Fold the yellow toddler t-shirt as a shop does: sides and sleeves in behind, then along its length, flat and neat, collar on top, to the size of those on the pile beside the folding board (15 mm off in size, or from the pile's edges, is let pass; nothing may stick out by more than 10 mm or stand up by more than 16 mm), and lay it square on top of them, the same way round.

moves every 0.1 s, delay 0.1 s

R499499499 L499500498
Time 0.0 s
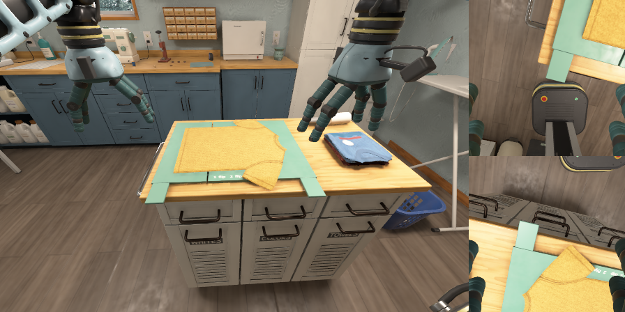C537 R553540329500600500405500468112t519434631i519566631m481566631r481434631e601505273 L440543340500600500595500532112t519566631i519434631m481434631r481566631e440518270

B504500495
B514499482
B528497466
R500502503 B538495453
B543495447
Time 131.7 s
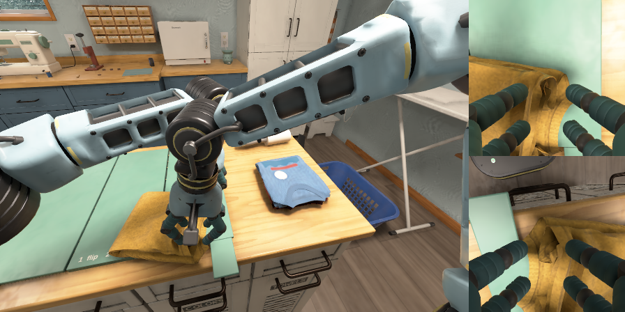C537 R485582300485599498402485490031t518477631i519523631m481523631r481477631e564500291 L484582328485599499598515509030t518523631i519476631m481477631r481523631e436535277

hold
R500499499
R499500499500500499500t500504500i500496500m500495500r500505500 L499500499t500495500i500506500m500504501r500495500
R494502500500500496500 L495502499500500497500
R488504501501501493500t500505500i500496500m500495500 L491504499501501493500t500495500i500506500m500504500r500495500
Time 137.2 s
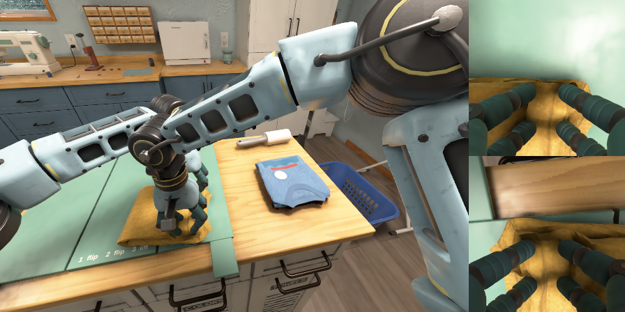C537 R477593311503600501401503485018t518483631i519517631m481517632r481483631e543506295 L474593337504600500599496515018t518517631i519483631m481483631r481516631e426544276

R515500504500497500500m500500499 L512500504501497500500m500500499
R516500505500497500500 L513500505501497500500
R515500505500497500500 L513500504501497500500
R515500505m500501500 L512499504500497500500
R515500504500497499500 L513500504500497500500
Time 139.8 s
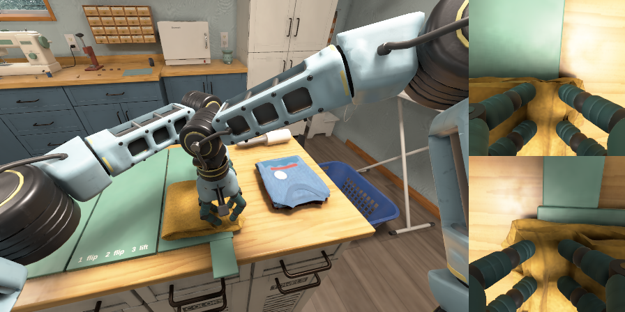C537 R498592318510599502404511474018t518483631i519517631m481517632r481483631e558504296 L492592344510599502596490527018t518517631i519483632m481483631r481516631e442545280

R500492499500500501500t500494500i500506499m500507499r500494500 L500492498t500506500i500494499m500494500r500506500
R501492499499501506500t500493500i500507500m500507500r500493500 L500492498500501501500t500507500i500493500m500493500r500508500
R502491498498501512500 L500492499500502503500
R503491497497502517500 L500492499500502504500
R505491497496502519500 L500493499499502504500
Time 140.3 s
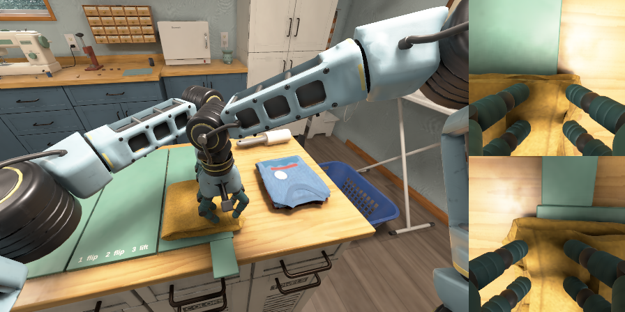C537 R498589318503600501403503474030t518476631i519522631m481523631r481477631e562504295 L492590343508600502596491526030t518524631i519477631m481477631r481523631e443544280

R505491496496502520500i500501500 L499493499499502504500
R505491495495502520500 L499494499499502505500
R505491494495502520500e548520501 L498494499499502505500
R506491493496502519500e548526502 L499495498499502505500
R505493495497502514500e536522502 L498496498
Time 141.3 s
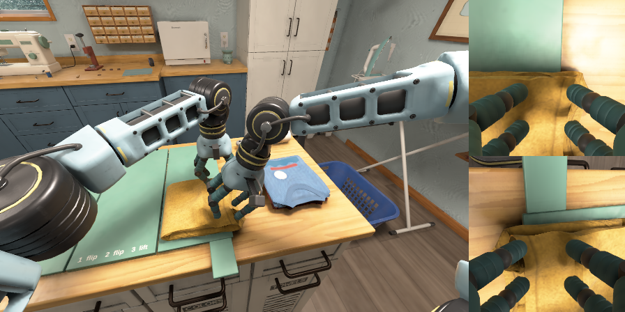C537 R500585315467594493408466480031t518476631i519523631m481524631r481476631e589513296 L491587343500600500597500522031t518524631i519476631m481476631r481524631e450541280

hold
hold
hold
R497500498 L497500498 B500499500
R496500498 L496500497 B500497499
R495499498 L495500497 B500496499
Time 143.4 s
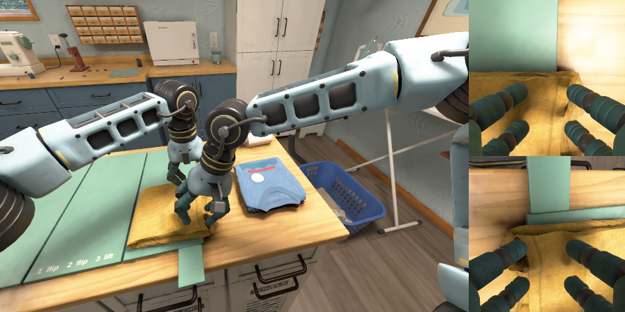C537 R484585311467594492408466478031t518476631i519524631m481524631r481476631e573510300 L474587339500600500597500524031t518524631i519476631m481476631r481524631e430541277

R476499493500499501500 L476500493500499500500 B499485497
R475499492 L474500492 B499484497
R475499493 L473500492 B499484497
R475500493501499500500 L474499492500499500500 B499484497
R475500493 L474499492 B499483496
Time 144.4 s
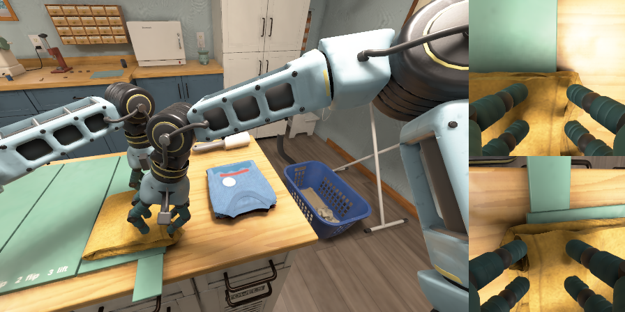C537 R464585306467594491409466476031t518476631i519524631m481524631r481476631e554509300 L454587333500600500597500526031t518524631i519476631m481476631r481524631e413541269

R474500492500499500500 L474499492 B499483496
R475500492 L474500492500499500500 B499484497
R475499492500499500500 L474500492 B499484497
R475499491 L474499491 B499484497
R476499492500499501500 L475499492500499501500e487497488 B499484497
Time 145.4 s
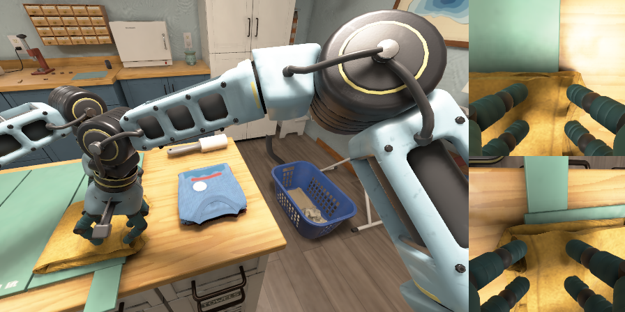C537 R444585300468594490410466474031t518476631i519524631m481524631r481476631e536513298 L434586327500600500596500528031t518524631i519476631m481476631r481524631e400541259

R481499493 L481499493 B499488497
R482499493500499501500 L482499493 B499488498
R483500494 L482500493500499500500 B499489498
R485500494501499501500 L484499494 B499490498
R486500495 L485499494 B499491498
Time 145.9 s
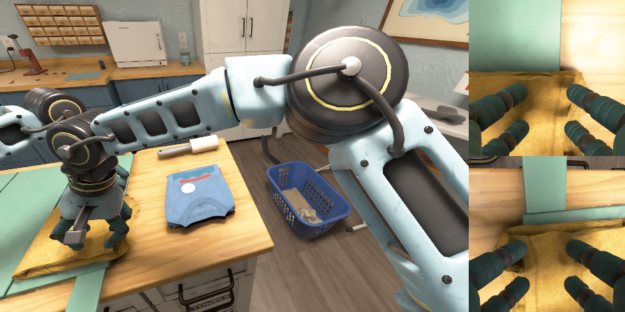C537 R437584297468594490410466473031t518476631i519524631m481524631r481476631e529515296 L426586325500600500596500529031t518524631i519476631m481476631r481524631e396542255

R487499495 L487499495 B500491498
R489499495 L488499495 B500492498
R491499496 L490500496 B499493499
R492500496 L491500496 B499494499
R493499496 L492499496 B500495499
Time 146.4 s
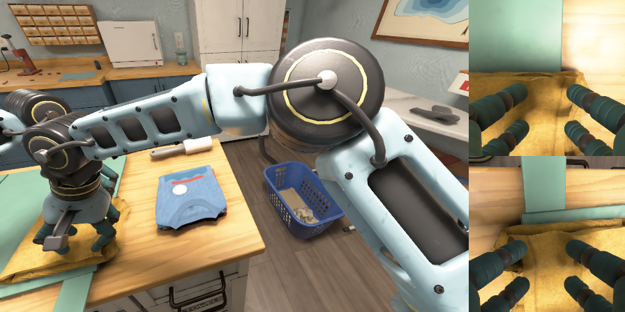C537 R432585295468594490410466472031t518476631i519524631m481524631r481476631e525517294 L421586323500600500595500530031t518524631i519476631m481476631r481524631e394542252

R494499497 L494499497 B500496499
L496500499500499500500 B500497500
R497499498500499500500 L497499498
B500499500
hold
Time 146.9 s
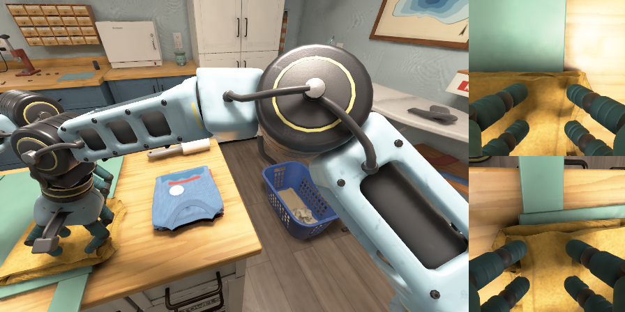C537 R429584295468594490410466472031t518476631i519524631m481524631r481476631e522518293 L418586322500600500595500530031t518524631i519476631m481476631r481524631e393543250

hold
hold
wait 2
R505500495499500503500t500496500i500505500m500505500r500496500 L502499505499500505500t500504500i500496500m500496500r500504500
R508500490498500506500 L503499510497500510500
R510500487497500509500m500504500 L504499514496500514500i500496500
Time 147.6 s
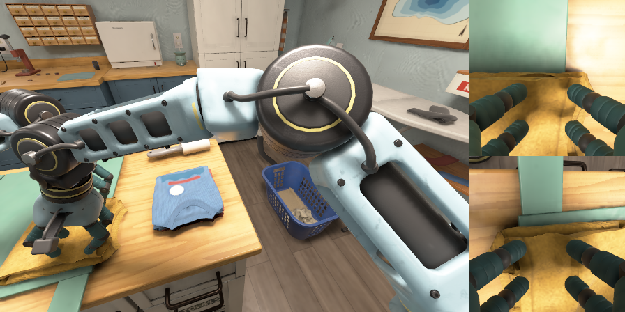C537 R430585294466594489411465471035t518474631i519525631m481525631r481475631e523518294 L418586323498600500595502531035t518526631i519475631m481475631r481526631e394543251

R511500485497500510500 L505499515495500516500
R511500485497500510500 L504499515495500517500
R510500486497500510500 L503499514496500517500
R510500487497500510500 L503499513496500517500
R510501488497500511500e519494506 L504499513496500517500e531492522
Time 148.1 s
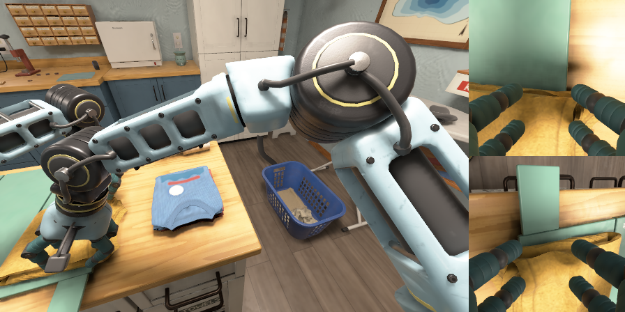C537 R433585289454588486416452473040t518472631i519528631m481528631r481472631e531514297 L418586329477597492592524530040t518528631i519472631m481472631r481528631e402540261

R509501489497500511500e517495504 L505499512496500517500e533489521
R508501490496500510500e515496504 L505499511496500517500e533491519
R507502491496500510500e514498504 L504499509496500516500e533492518
R506502492497500510500e513499505 L504499508496500516500e533494516
R506503494497500510500e511501506 L503501507495500516500e532498515
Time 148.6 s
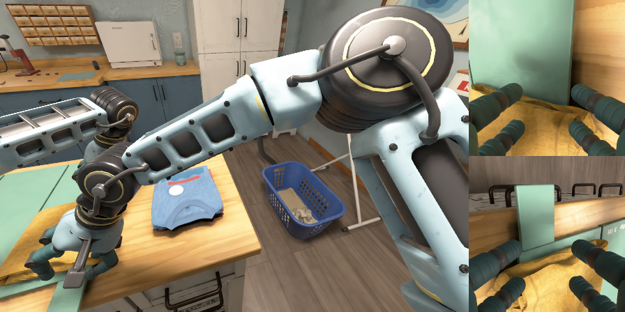C537 R435585285442580482424440476040t518472631i519528631m481528631r481472631e537512298 L419586333456589486585546527040t518528631i519472631m481472631r481528631e414536269

R506505494497499510500e510503507 L504502506496500516500
R505507495497500509500 L504505505496501516500
R504510495497500509500 L504508505496501516500
R504511496498500509500 L504510504496500515500
R504512497498500509500 L504511504496500515500
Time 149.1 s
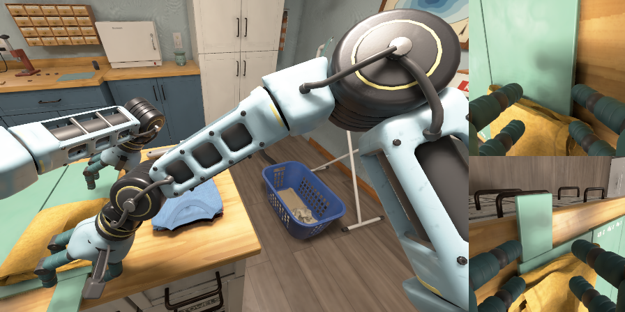C537 R437588283433571478433429479040t518472631i519528631m481528631r481472631e541512300 L419588336438576480573565523040t518528631i519472631m481472631r481528631e426537275

R504512497498500509500 L504511503496500515500
R503511498497500509500 L503510501496500515500
R502509499498500507500 L502508499497501512500
R501508500498500505500 L502507498498501508500
R500506501499500504500 L502505497498500505500
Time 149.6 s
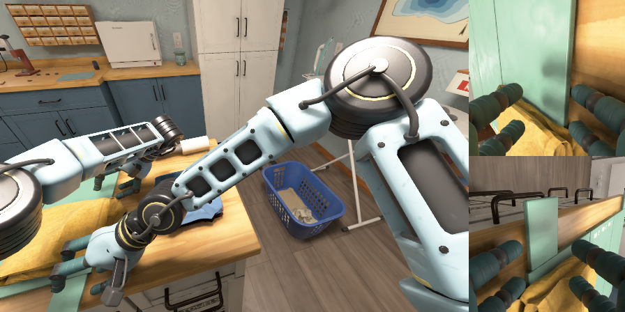C537 R438592282425562476441421481040t518472631i519528631m481528631r481472631e543518305 L420592337425562476559578519040t518528631i519472631m481472631r481528631e435543279

R499504501499500503500 L501504496499500504500
R500502501 L501503496
R500501501
R500500500500500501500
hold
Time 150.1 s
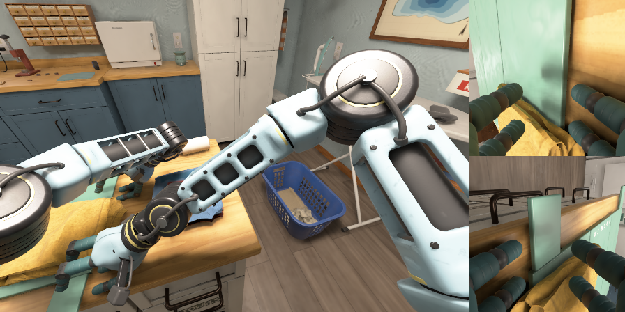C537 R437594283423559475444419482040t518472631i519528631m481528631r481472631e544521307 L420594336423559475556581518040t518528631i519472631m481472631r481528631e437545279

hold
hold
R500500501 L501500497
R499500503 L501500495
R498500505 L501499492
R498500506 L501499491
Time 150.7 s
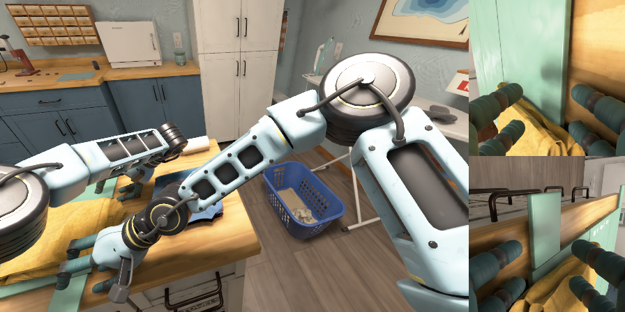C537 R437594284423559475444419482040t518472631i519528631m481528631r481472631e544522308 L421594335423559476556581518040t518528631i519472631m481472631r481528631e436544279

R497500507 L501499490
R497499508 L502499490
R497499507 L502499491
R497499507 L501499491
R497500506 L501500491
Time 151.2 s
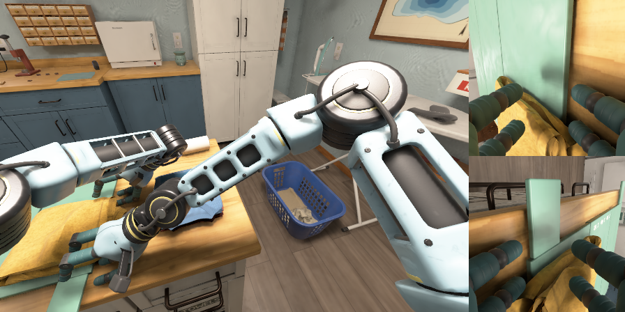C537 R436594287423559475444419482040t518472631i519528631m481528631r481472631e545524309 L421594332423559476556581518040t518528631i519472631m481472631r481528631e433542278

R497500506 L501500491
R497499506 L500499491
R496499506 L500499492
R496499505 L500499492
R497499505 L500499492e498494498
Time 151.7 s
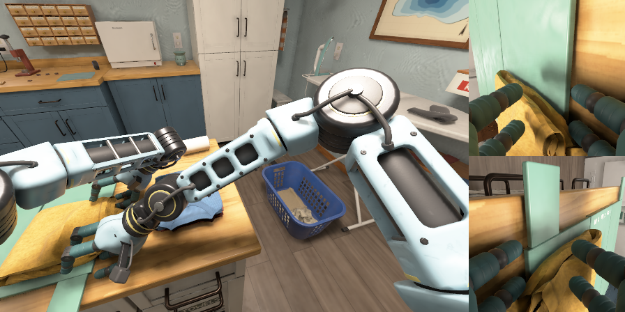C537 R434594289423559475444419482040t518472631i519528631m481528631r481472631e545526310 L421594329423559476556581518040t518528631i519472631m481472631r481528631e430541277

hold
R499500502
R500500500
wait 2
R501499497 L501499501
R502499495 L501498503
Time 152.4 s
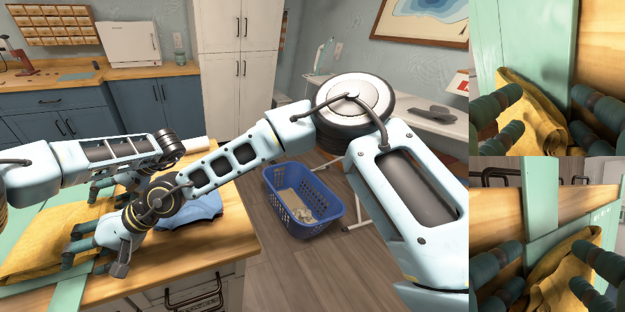C537 R433594291423559475444419482040t518472631i519528631m481528631r481472631e544528311 L421594328423559476556581518040t518528631i519472631m481472631r481528631e429539276

R503498494 L500498504
R504498493 L500498505
R503498494 L500498505
R503498494 L500498505
R503498494 L500498505
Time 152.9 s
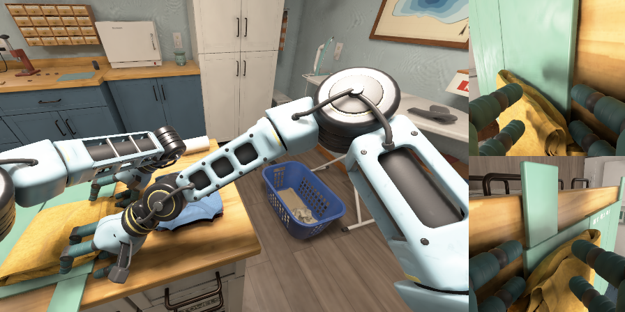C537 R434593289423559475444419482040t518472631i519528631m481528631r481472631e544526310 L421593330423559475556581518040t518528631i519472631m481472631r481528631e431540277

R503498493 L500498505
R503497494 L500498505
R503497494 L500498504500500500500
R503497494 L501497504
R503498495 L501497504
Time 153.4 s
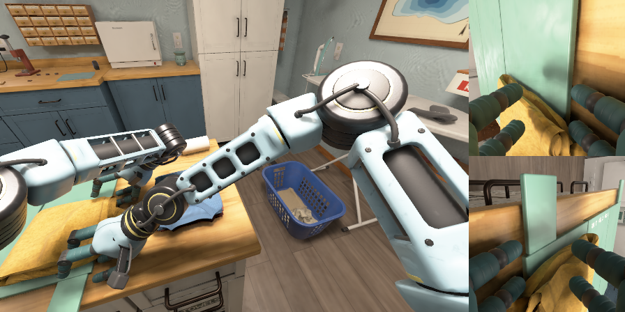C537 R435592287423559475444419482040t518472631i519528631m481528631r481472631e545524309 L421593332423559475556581518040t518528631i519472631m481472631r481528631e433541278

R502498496
hold
hold
hold
R502497497501500498500 L500497501501500498500
R503494495501500496500 L499494503501500496500
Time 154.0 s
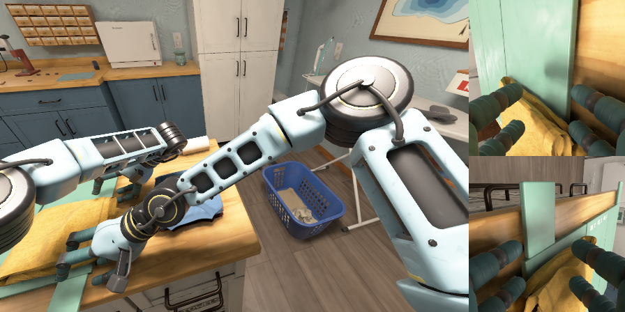C537 R436592286423559475444419482040t518472631i519528631m481528631r481472631e545523309 L421592333423559475556581518040t518528631i519472631m481472631r481528631e434541278

R503492494502500495500 L499492504502500495500
R503492495502500494500 L500491504502500494500
R503492496502500492500 L501491502503500492500
R502492498503500490500 L502492501503500490500
R502492500504500488500 L503492500503500488500
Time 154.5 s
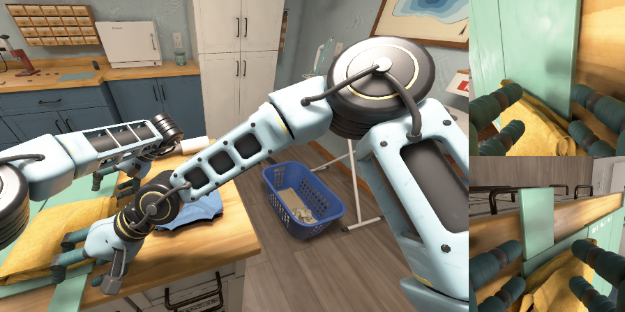C537 R437590284427564477439423481040t518472631i519528631m481528631r481472631e544517305 L421590335427564477561577520040t518528631i519472631m481472631r481528631e433540278

R502492501504500487500 L503492500504500487500
R503493502504500487500 L504492500504500487500
R504493502504500487500 L504493499504500487500
R504493503504500487500 L505494498504500487500
R505494504504500486500 L505494497504500486500
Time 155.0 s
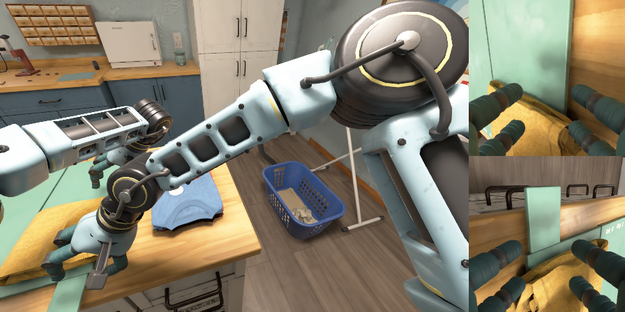C537 R438587285439577481427436477040t518472631i519528631m481528631r481472631e540511298 L422587336439577480573564524040t518528631i519472631m481472631r481528631e428536275

R505494505504500486500 L506494497504500486500
R505494505504500487500 L506494496504500487500
R504496504503500491500 L505496497503500491500
hold
hold
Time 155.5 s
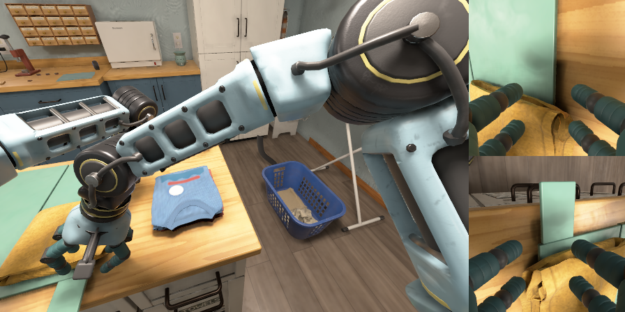C537 R440585287453587485417451473040t518472631i519528631m481528631r481472631e537507293 L425585335453587485583549527040t518528631i519472631m481472631r481528631e422534272

hold
hold
hold
R499502501501500498500t500496500i500504500m500504500r500495500 L499502496501500498500t500504500i500496500m500496500r500504500
R497504502501500496500 L498505493501500496500
R495507503501500495500 L498507491502500494500
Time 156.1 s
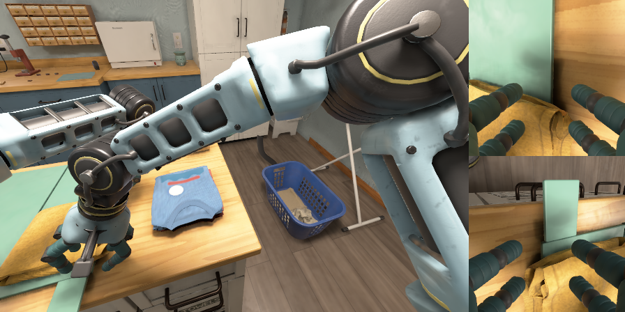C537 R440585288455588486416453473041t518471631i519529631m481529631r481472631e536507292 L425585335455588486584547527041t518529631i519471631m481472631r481528631e421534271

R494508503502500494500 L498508491502500493500
R495508503502500495500 L498508492502500493500
R496507502502500495500 L498508493502500493500
R497508502502500494500 L499507494502500494500
R498508501502500494500 L499507496502500494500
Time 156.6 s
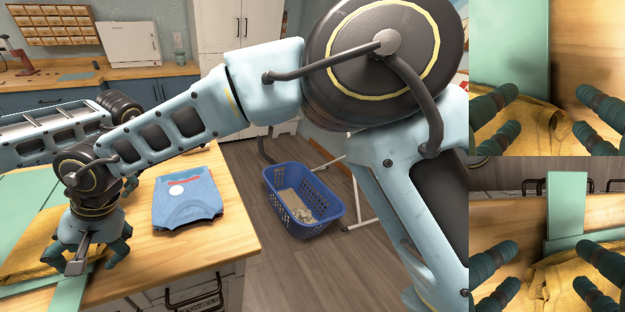C537 R438588289462592488413460472048t518468631i519532631m481532631r481468631e531509291 L424589332463592488588539528047t518532631i519468631m481469631r481531631e414534268

R499508500 L500507497
R500507500 L500508498
R501507499500500500500 L501508499
R501507499500500501500 L501508499
R501507499 L501507499499500501500
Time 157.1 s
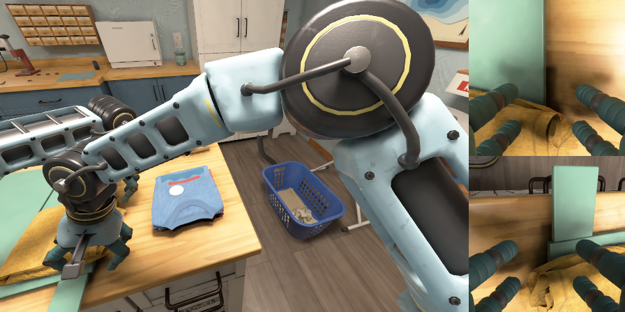C537 R438592290467594489411465471048t518468631i519532631m481532631r481468631e527511290 L424592331468594490590533529047t518532631i519468631m481469631r481532631e411536266

R501507499500500501500 L501507499
R501507500 L501507499
R501507500500500501500 L501507499
R501505500
hold
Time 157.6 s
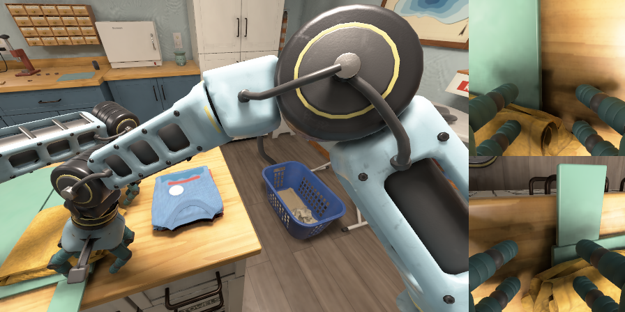C537 R438595290466593489411464471048t518468631i519532631m481532631r481468631e526512291 L424595331467594489589534528047t518532631i519468631m481468631r481532631e411537267

hold
R501500499
hold
Lm500499500
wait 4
R500500499499500502500m500499500 L500500499500500502500i500501500m500501500r500499500
R499500499499500504500t500504500i500494500m500494500r500506500 L499500499499500504500t500496500i500507499m500507499r500494500
R498500499498500506500i500496500m500495500r500504500 L498500499499500505500i500508499r500493500
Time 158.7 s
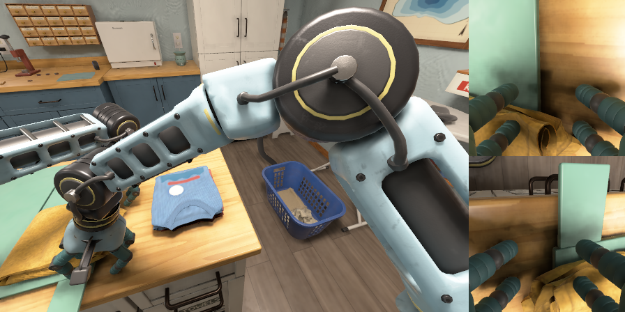C537 R437596290465593489411463471048t518468631i519532631m481532631r481468631e526512291 L424596331467594489589535528047t518532631i519468631m481468631r481531631e411537267

R498500499498500506500t500501500i500499500m500499500r500501500 L498501499498500505500t500495499m500507499r500493499
Rt500504500i500495500m500494499r500505500 L499500498t500495499i500506499m500507499r500494499
R500499498t500502500i500498500m500498500r500503500 Lt500500501i500500501m500500501r500499500
R500499498501500498500t500503499i500495499m500495499r500505499 L500498499501500498500t500500501i500497501r500502501
R500497499502500494500t500504499i500494499m500494499r500506499 L500497499502500494500i500499501m500499501r500501501
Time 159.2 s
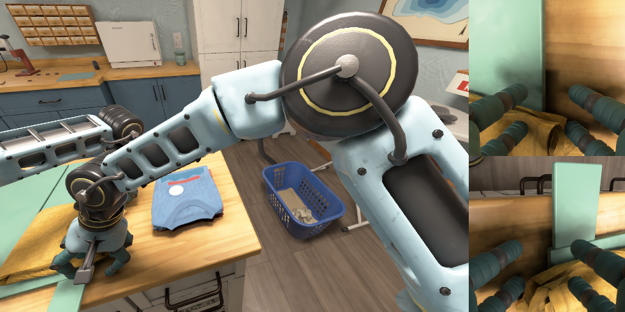C537 R436596290460590487414457472038t518473631i519527631m481526631r481473631e528513293 L423596331462592488587540528033t518526630i519477630m481475630r481524630e412537268

R499496499503500491500t500499500i500501500m500500501r500500501 L499496499503500491500i500498500m500499500r500502500
R499496499503500490500t500502500i500496500m500496499r500504500 L498496498503500490500r500501500
R499497499503500492500t500499501i500502501m500502501r500498501e490506497 L499497498503500492500i500499500
Rt500500501m500502500e496509505 L500498499
R501499499501500497500t500501501i500501501m500502501r500499501 L501499499501500497500t500498500i500503500m500502500r500498500
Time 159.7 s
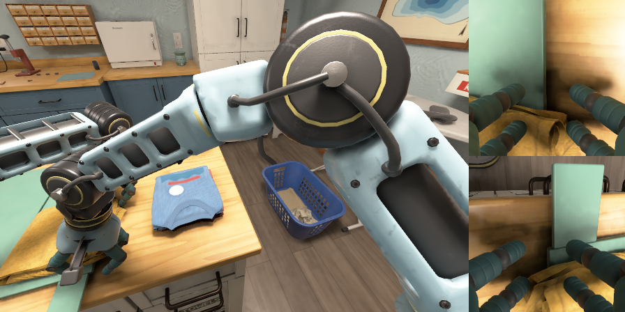C537 R436595290469595490410467471032t518475630i519523630m481523630r481477631e524513290 L423595331472595491591530529036t518526631i519474631m481474631r481526631e409537265

R501497499502500494500t500501500m500501500e493509503 L500498499502499494500t500495499i500507499m500507499r500493499
R500497498502500492500 L500497499502499492500t500499500i500501500m500501500r500499500
R499497498502500493500e491510502 L499497499502500493500
Re496512507 L500498499
R501499500501500496500t500501500i500499500m500499500r500501499e497512508 L501499499501500496500t501500500i500499500
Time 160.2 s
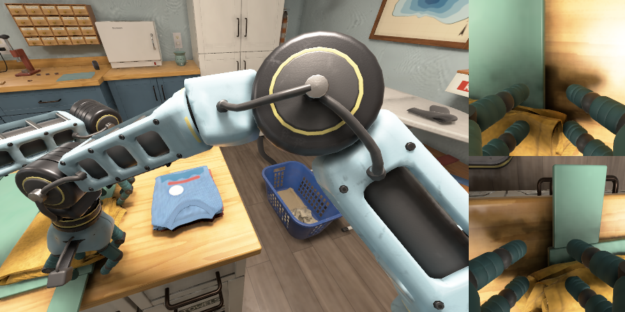C537 R436594289477597492408476470033t518476631i519525631m481524631r481476632e522516291 L422594331479598493593522530031t518524631i519477631m481476631r481523631e406538263

R501498500502500494500e491512503 L501498499502500493500t500499500m500500501
R500497499503500492500e489515502 L500497499503500492500
R499498498e492519507
Re497522514 L500498499501500497500
Ri500499500e500523517 L500499499500500498500m500501500
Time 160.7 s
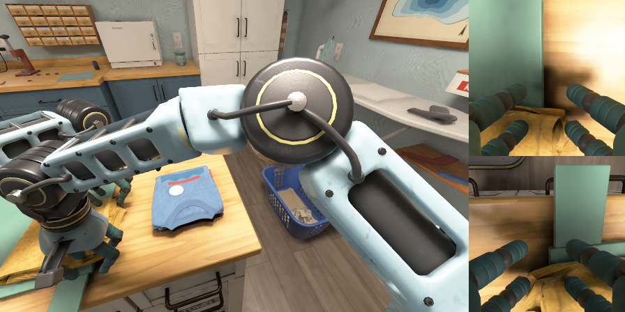C537 R436594289485599495406484469031t518476631i519524631m481524631r481477631e519521293 L422594330487599496594513530032t518524631i519476631m481476631r481524631e403538261

R501498500501501496500t500503499i500494498m500495499r500505499 L500499499501500496500t500499500i500501500r500499500
R499498499502500492500t500501500i500499500m500499500r500501500 L499498499502500492500
R498498498502500492500t500503499i500495498m500496499r500504499 L499498498503500492500m500501499
R499499498502500495500t500500501i500502501m500501501r500499501
L501499499501500498500m500501499
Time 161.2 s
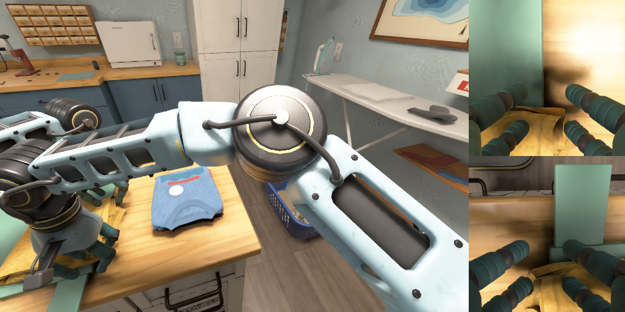C537 R435593289492600497405491469027t518478631i519521631m481521630r481479630e516527294 L422593330494600498595506530030t518523631i519477631m481476631r481524631e401539259

Lm500501500
R502499500i500501500m500501500
hold
hold
hold
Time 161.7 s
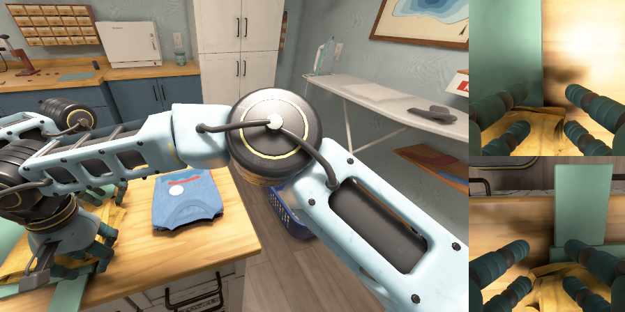C537 R435593289493600498405493470028t518478631i519522631m481522631r481478631e515527293 L422593330496600499595504530030t518523631i519477631m481477631r481523631e400540258

R502499500
R503499500 L502499500m500500501
hold
Lm500499500
L502500499
hold
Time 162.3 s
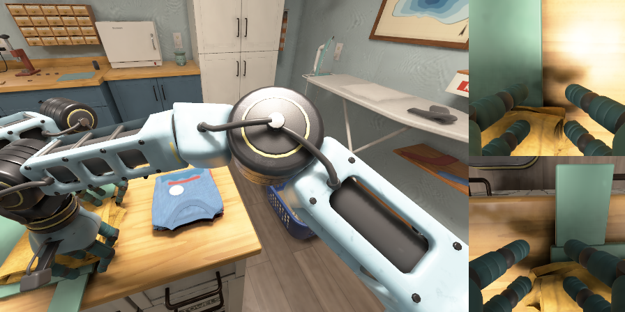C537 R436593289493600498405493470028t518478631i519522631m481522631r481478631e515527293 L422593330496600499595504530030t518523631i519477631m481477631r481523631e400540258

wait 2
R503493500500500501500t500498500i500501500m500501500r500499500 L502493500499500502500t500502500i500499500m500499500r500501500
R505487501499500503500t500494500i500506500m500505500r500495500 L504488501499500504500t500507500i500494500m500494500r500506500
R506485500499500504500t500492500i500508500m500508500r500492500 L505486502499500505500t500518500i500482500m500479500r500518500
R506487500499500504500 L505488502499500506500t500517500i500482500m500482500
R505490498499500504500m500504500 L503490501498500506500m500487500r500513500
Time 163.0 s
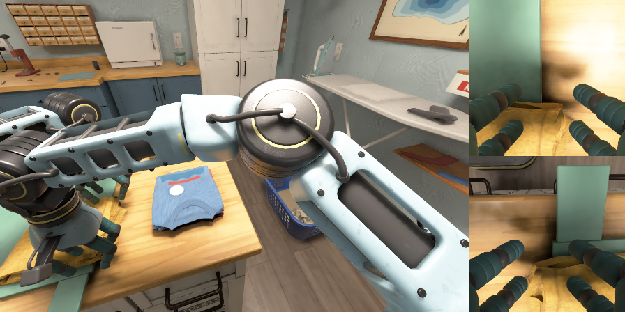C537 R437590289491600497405490470039t518472631i519527631m481527631r481473631e518526294 L423590331492600498595508530050t518534631i519468631m481466631r481532631e402538259

R505492497498500505500 L502491501498500506500
R506495494497500508500 L501492502497500509500r500503500
R507496491496500512500e524490512 L501493502497500512500i500499500
R509498485496500515500e528480506 L499494503496500515500
R511498480495500516500e529472499 L497495504496500516500
